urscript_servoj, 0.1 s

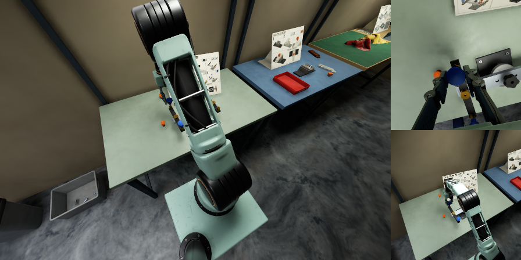R joints -6 41 -13 83 11 57 -8, 599 -33 174, 0 0 -100, -5 -100 0, 35. Torso joints 453. Base. Head -27 55. Camera -16 102 719, 51 -26 -82, -46 -89 0
servoj([-0.0977, 0.7191, -0.2353, 1.4528, 0.1835, 0.9927, -0.1340])
rq_move(190)
set_torso([0.453])
set_base([0.000, 0.000, 0.0000])
set_head([-0.4743, 0.9601])

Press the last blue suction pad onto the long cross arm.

servoj([-0.0980, 0.7223, -0.2339, 1.4601, 0.1845, 0.9817, -0.1342])
rq_move(255)
set_base([0.000, 0.000, 0.0002])
set_head([-0.4732, 0.9596])
